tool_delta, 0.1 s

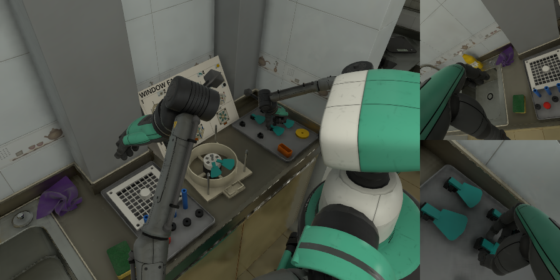R 276 912 1065, 0 100 0, 73 1 68, 13, tips 15 27 124, 15 66 125, 6 43 74, -10 40 66, -21 39 59. L -108 472 446, 0 100 0, 87 0 -49, 96, tips 15 12 123, 21 -106 124, 4 -106 125, -13 -107 122, -28 -104 102. Base. Camera 1719, 0 69 73, 100 -1 0

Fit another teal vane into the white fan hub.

R500500500500500500498t500502500i500497500m500500500r500500500l500500500 L500500500 B500500500
